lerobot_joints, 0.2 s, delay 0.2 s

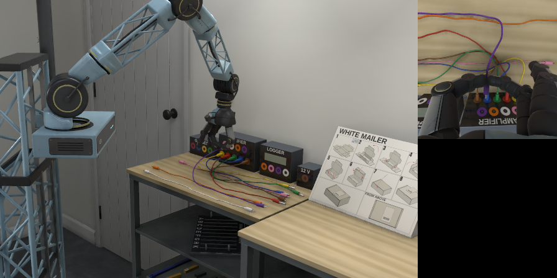R joints -15 47 30 102 -30 43 -73, 577 395 122, -8 -2 -100, -69 73 4, 0, tips 0 -12 158, 30 95 176, 0 9 160, -30 96 176. Torso joints 656. Base. Camera 548 -1797 757, -1 97 -26, 100 1 1
{"j1.pos": -14.7, "j2.pos": 47.2, "j3.pos": 30.0, "j4.pos": 102.2, "j5.pos": -29.6, "j6.pos": 43.1, "j7.pos": -73.3, "grip.pos": 0, "thumb_x.pos": 0.0, "thumb_y.pos": -11.8, "thumb_z.pos": 157.9, "index_x.pos": 30.3, "index_y.pos": 95.5, "index_z.pos": 176.3, "middle_x.pos": 0.0, "middle_y.pos": 8.5, "middle_z.pos": 160.5, "ring_x.pos": -30.3, "ring_y.pos": 95.5, "ring_z.pos": 175.7, "t1.pos": 655.6, "forward.pos": 0.0, "left.pos": 0.0, "turn_left.pos": 0.0}

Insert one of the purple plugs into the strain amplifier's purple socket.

{"j1.pos": -16.5, "j2.pos": 53.3, "j3.pos": 29.9, "j4.pos": 91.6, "j5.pos": -31.0, "j6.pos": 47.6, "j7.pos": -77.9, "grip.pos": 0, "thumb_x.pos": 0.0, "thumb_y.pos": 3.2, "thumb_z.pos": 148.9, "index_x.pos": 30.3, "index_y.pos": 94.5, "index_z.pos": 176.3, "middle_x.pos": 0.0, "middle_y.pos": -14.4, "middle_z.pos": 144.5, "ring_x.pos": -30.3, "ring_y.pos": 94.8, "ring_z.pos": 176.2, "t1.pos": 655.7, "forward.pos": 0.2, "left.pos": 0.0, "turn_left.pos": 0.0}
